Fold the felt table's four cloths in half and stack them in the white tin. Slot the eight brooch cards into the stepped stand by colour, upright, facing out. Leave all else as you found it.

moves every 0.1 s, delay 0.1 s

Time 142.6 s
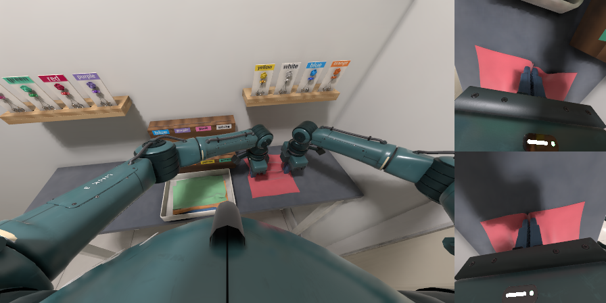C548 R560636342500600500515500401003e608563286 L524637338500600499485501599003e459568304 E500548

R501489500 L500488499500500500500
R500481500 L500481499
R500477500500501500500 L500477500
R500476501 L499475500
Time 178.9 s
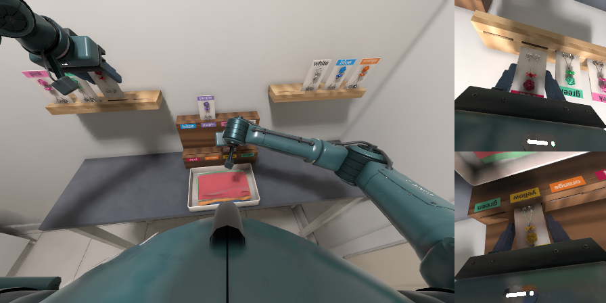C548 R500610358493580559401500488062e575571302 L414546357493576565401500489054e373540273 E500548

hold
L500499499
R500498496 L501499496
R501495490 L501499491
R502493484 L501498486
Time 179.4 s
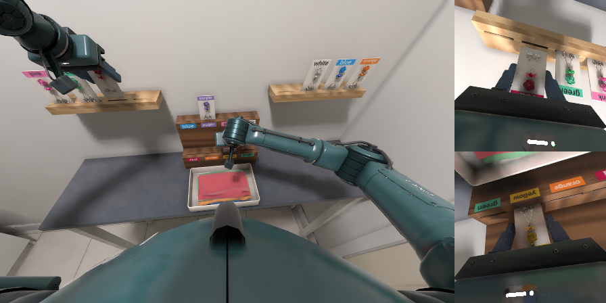C548 R500609357493580559401500488062e575571302 L415546357493576565401500489054e373540273 E500548

R503491479 L502498481499500500500
R504487475 L504499478
R506484474 L506500477499500500500
R512481482 L511507483498500500500
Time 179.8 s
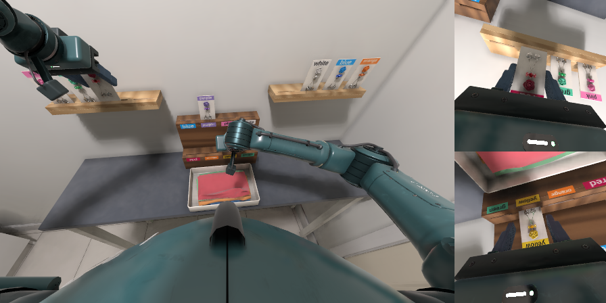C548 R501605348493580559401500488062e578571301 L416545349493576564401500489054e371539269 E500548

R518478492 L516513491
R523477499e519486498 L520518498
R524477501501501499500e520484498 L521520501499500500500
R524476502 L521520502
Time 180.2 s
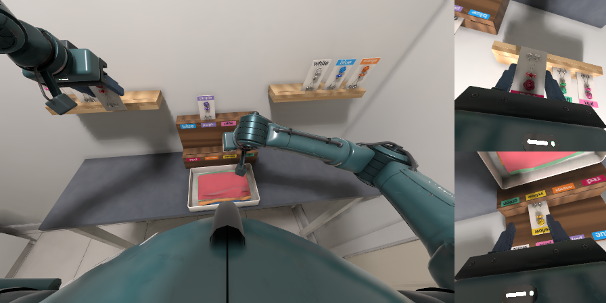C548 R508596343493580559401500489062e585567300 L422550344493577563401500489054e371540269 E500548

R523476503500500500500 L520520502499500500500
R524476503 L521521502
R524477502501500500500 L521520502499500500500
R524476502 L521520501
